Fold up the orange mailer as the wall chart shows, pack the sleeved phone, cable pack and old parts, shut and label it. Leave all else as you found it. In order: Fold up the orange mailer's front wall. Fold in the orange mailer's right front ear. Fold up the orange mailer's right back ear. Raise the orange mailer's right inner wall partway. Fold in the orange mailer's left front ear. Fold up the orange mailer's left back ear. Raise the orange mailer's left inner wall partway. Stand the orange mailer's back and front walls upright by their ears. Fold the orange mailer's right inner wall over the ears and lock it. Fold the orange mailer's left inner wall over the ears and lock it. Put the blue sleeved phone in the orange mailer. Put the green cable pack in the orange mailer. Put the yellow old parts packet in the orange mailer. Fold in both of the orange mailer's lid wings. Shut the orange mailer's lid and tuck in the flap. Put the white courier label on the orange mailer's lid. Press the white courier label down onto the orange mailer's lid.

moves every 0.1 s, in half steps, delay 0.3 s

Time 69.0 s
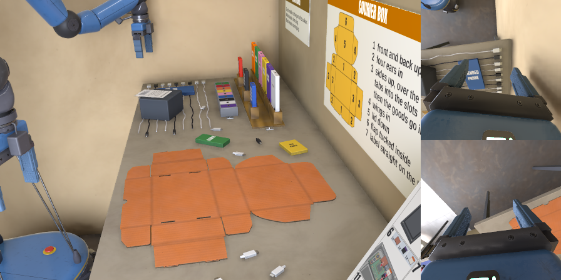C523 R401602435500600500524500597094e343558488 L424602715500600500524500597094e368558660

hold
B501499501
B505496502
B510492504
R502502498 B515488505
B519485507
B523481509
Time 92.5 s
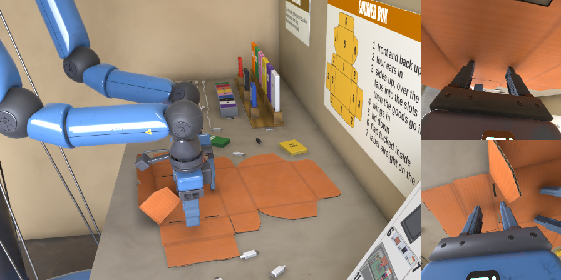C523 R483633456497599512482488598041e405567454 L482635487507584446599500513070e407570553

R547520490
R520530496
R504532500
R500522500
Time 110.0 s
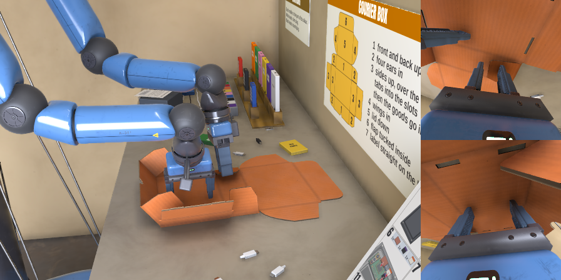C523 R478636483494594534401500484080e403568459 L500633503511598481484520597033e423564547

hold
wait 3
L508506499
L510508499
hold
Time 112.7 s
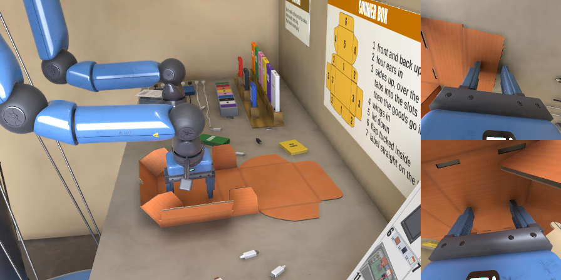C523 R478636483494594534401500484080e404568459 L468637547501600493488507599046e389573563

L507492485495500490500
L507488485492500481500
L507488485489498471500
L509486485481496466500
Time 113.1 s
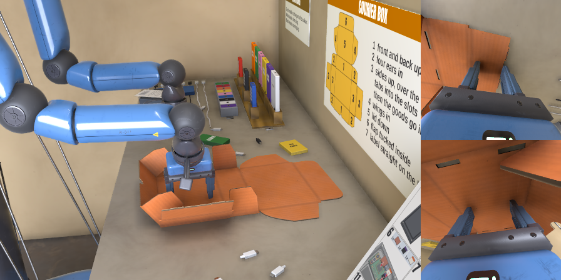C523 R478636483494594533401500484080e404568459 L468637544502600494487506599047e389573563

L509482485471496469500
L507480485462498475500
L507480487456498484500
L507482487453498490500
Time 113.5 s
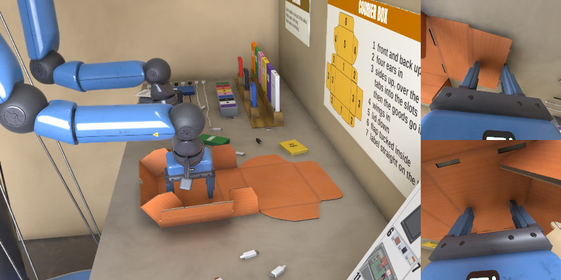C523 R478636483494594533401500484080e404568459 L468634544521597489487514598047e378573565

L507480485453500494500
L508468483462500500500
L510452479472502507500
L511440469483506514500
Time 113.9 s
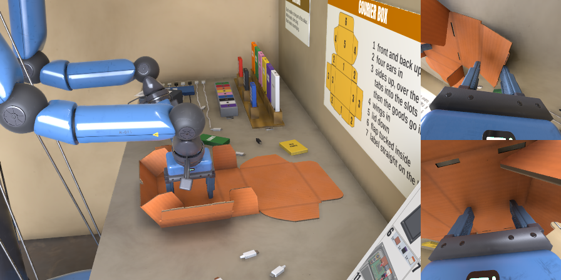C523 R478636483494594533401500484080e404568459 L468630543535586463489543589046e369572564

L512438457492512519500
L515446442504514522500
L516462432514514521500
L517484424524510522500
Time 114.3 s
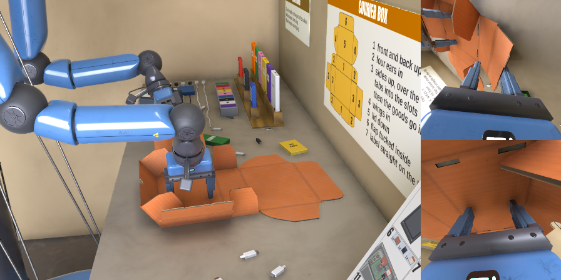C523 R478636483494594534401500484080e404568459 L469620539531578445488561579045e372572562

L517504420532508521500
L517522422542506518500
L517532428550504515500
L515530440549502512500
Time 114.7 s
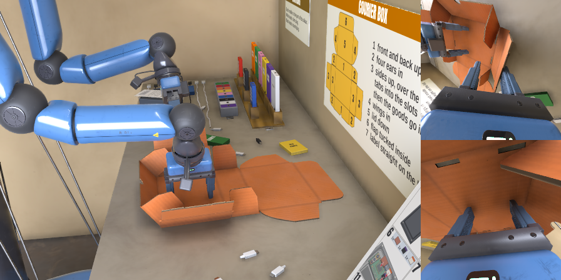C523 R478636483494594534401500484080e404568459 L471611525514586451486550585045e386573564

L512522455543500506500
L508514475524500504500
L505506491
hold
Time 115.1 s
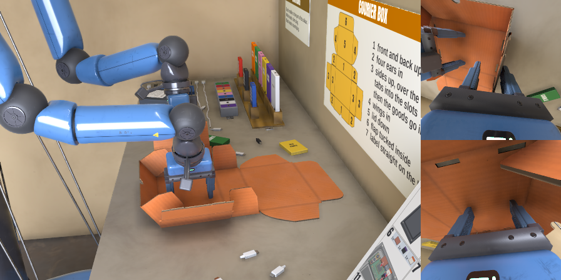C523 R478636483494594534401500484080e404568459 L474616510502599484485516598045e403571555

hold
L503486510504500496500
L502466522507500491500
L500452540509500489500
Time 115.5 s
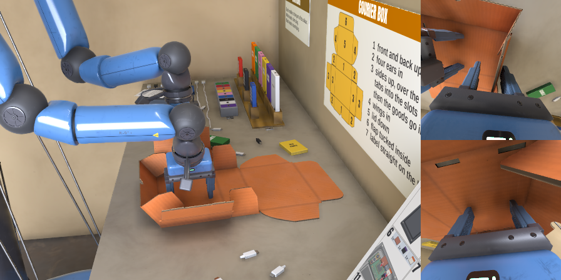C523 R478636483494594534401500484080e404568459 L474618507501600495484505599045e407570551

L499446552509502487505
L507458552507516487500
L518478545505536491516
L538504525504564500500
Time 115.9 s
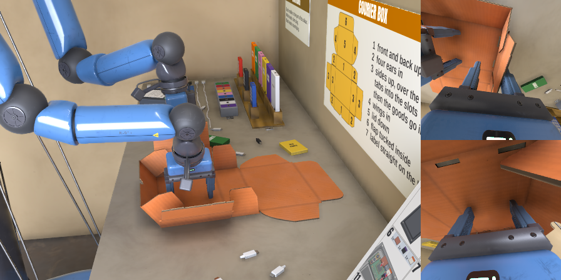C523 R478636483494594534401500484080e404568459 L474611512506600500485501599045e404571553

L555524507505588508512
L560532498507598509500
L560532496507600509512
L560532496505600510500
